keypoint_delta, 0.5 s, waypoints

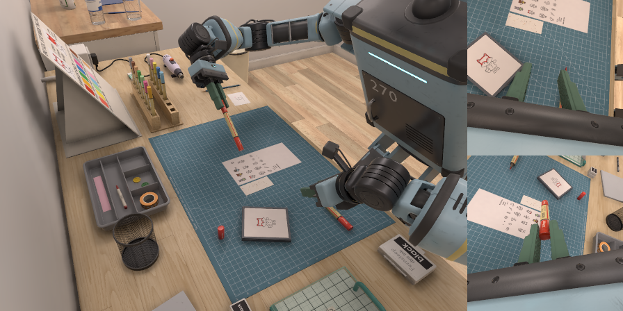R -28 473 766, 39 59 -71, -56 -47 -69, 15. L 193 546 522, -32 71 63, 88 -2 47, 40. Base. Camera 652, 1 65 76, 100 -1 0

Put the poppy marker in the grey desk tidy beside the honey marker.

R466450540460549542490562555 L510491573549561405550560403 B500500500
